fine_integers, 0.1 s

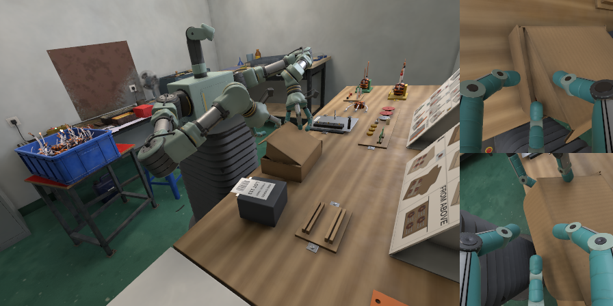R 402 -22 161, -7 73 -68, 64 -48 -60, 46, tips 0 -31 146, 27 16 146, -27 15 147. L 457 119 104, 39 -44 -81, 40 -71 58, 46, tips 0 31 147, 27 -16 147, -26 -15 147. Base. Camera 874 -659 472, -67 59 -46, 71 68 -16
40229,-2195,16073,-21741,-8297,-2691,4640,0,-3108,14623,2696,1569,14644,-2736,1525,14657,45743,11901,10388,24518,6934,3603,4580,0,3135,14657,2681,-1552,14656,-2635,-1511,14671,0,0,0

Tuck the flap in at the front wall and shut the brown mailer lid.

39554,-1144,15815,-21412,-8842,-2643,4625,0,-3110,14618,2744,1574,14639,-2760,1510,14637,45708,11922,10345,24540,6910,3601,4555,0,2938,14604,2687,-1521,14643,-2662,-1539,14680,3,-3,2
